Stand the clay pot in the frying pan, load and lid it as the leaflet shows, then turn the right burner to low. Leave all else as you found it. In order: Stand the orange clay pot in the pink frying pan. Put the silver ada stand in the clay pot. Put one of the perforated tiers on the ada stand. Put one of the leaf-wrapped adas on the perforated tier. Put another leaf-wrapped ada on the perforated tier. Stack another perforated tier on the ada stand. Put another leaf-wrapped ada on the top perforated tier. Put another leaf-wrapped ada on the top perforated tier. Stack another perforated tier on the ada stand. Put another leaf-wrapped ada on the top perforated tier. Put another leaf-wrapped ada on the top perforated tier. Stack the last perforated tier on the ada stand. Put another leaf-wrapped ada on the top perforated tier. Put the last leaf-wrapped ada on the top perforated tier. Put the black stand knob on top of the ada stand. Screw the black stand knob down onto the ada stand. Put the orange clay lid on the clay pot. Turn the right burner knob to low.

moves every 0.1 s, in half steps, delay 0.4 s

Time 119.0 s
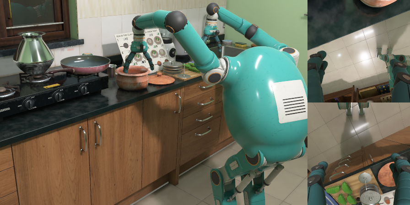C521 R583606752499600500408500460126t500425646i512574647m488574647e647581771 L483619683500600499591500541126t500575645i512426647m488426647e525549623

hold
R500494500 L500494500
R500480498e501482496 L500482500e488498487
R500464498502500500500e504464493 L500466498502500500500e482490480
R500452498e504452491 L500452498e482480478
R500444498502500500500e501450486 L500442498502500500500e483476482
R500444498e501450486 L500444500e485472484
R500448498e503452486 L500450500e484470488
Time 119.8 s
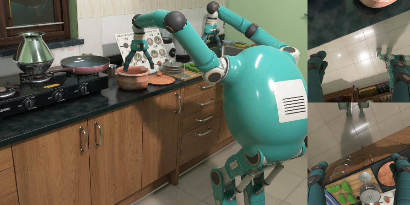C521 R583603752499600500408499460126t500425646i512574647m488574647e647580771 L483616683500600500591500541126t500575645i512426647m488426647e524549622

R500454498e505454485 L500456498500500500500e484472488
R500458498e505458485 L500460498e485474486
R500460498502500500500e506460483 L502460500e482478488
R500460500e506460481 L500460500500500502500e478484489
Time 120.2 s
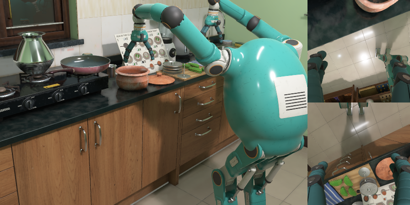C521 R583591751499600502408500460126t500425646i512574647m488574647e647568768 L483604683500600501591500541126t500575645i512426647m488426647e520544617

R500464502500500500500e507462479 L500462500e474492488
R500470502498500500500e505468477 L500468502e467506493
R497484503496500499500e508474475 L499482504498500498500e453534498
R497502505e506490483 L497500503497500497500e454552504
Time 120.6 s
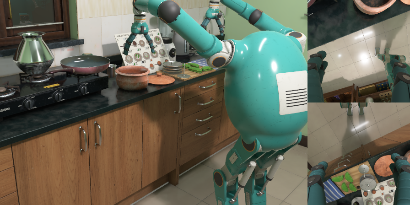C521 R583581751499600503408500460126t500425646i512574647m488574647e648558764 L484594683499600501591500541126t500575645i512426647m488426647e517538615

R497510505498500500500 L497508503e474536509
hold
hold
hold
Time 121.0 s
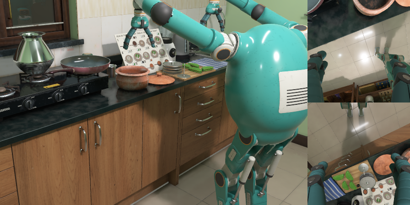C521 R583575752499600501408499460126t500425646i512574647m488574647e650551759 L484589683500600501591500541126t500575645i512426647m488426647e509540613

hold
B501502501
B505505504
B509508508
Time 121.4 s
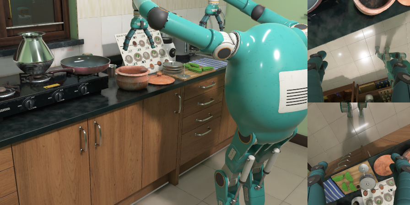C521 R583577752499600500408499460126t500425646i512574647m488574647e650552758 L483590684500600499591500541126t500575645i512426647m488426647e506545614

B513512512
B517517515
B520521519
B523524522
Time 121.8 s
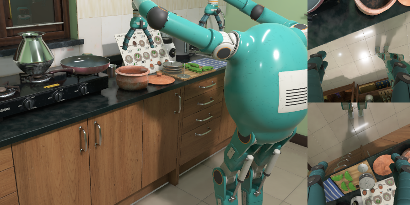C521 R581577752499600500409499459126t500425646i512574647m488574647e648551759 L482589683500600499591500542126t500575645i512426647m488426647e505545614

B526526524
B529529527
B532532529
B534535532
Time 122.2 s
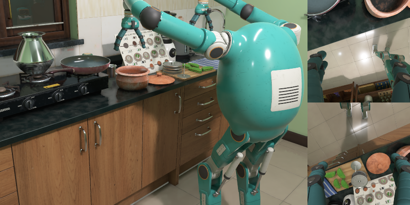C521 R566577753499600500411499455126t500425646i512574647m488574647e635551763 L470590679500600499589500546126t500575645i512426647m488426647e498545612

B535537533
B536538534
B538539535
B538539536
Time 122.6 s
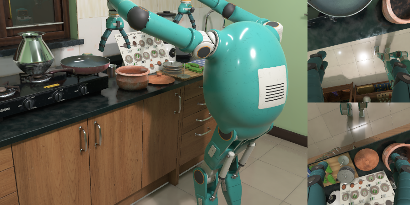C521 R540577753499600500415499448126t500425646i512574647m488574647e609551768 L451589672500600500585500553126t500575645i512426647m488426647e486545607

B538540536
B538540536
B538539536
L500500498 B537538535
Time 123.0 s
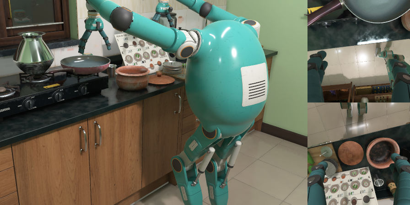C521 R509577750499600500421499439126t500425646i512574647m488574647e576551772 L429589659500600500579500562126t500575645i512426647m488426647e470545599

B536536533
B534534531
B531533530
B529530527
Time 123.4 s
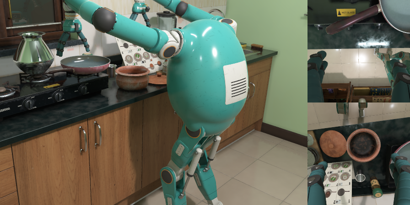C521 R476577743499600500428499431126t500425646i512574647m488574647e541551773 L407590644500600500571500570126t500575645i512426647m488426647e454545589

B526527525
B524524522
B520520519
B517516515
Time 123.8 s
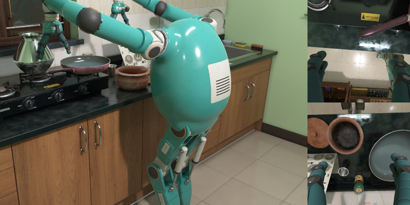C521 R449577735499600500435499424126t500425646i512574647m488574647e510551770 L389590630500600500565500576126t500575645i512426647m488426647e442544579

B513513512
B509509508
B505505505
hold
